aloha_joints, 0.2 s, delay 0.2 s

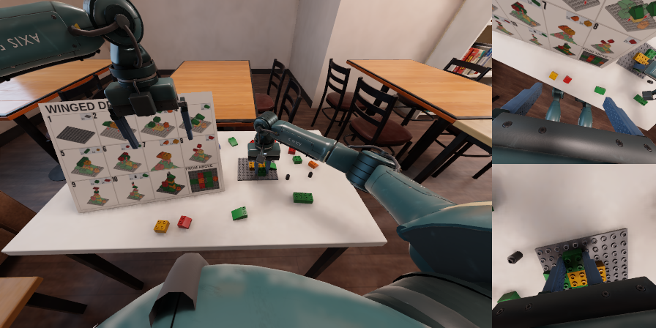R joints 60 32 -61 77 -117 94 52, 540 -215 24, 0 0 -100, 26 97 0, 30. L joints 109 22 -92 85 -73 97 -116, 475 69 277, 0 0 -100, 0 -100 0, 110. Torso joints 311. Base. Head -16 44. Camera 107 -23 503, 70 -21 -69, -28 -96 0
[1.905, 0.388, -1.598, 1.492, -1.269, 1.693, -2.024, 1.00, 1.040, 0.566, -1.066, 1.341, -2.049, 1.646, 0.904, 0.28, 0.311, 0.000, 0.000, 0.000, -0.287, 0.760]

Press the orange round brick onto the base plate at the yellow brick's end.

[1.906, 0.388, -1.598, 1.490, -1.268, 1.694, -2.025, 1.00, 1.040, 0.571, -1.068, 1.354, -2.053, 1.644, 0.912, 0.41, 0.311, 0.000, 0.000, 0.000, -0.287, 0.760]
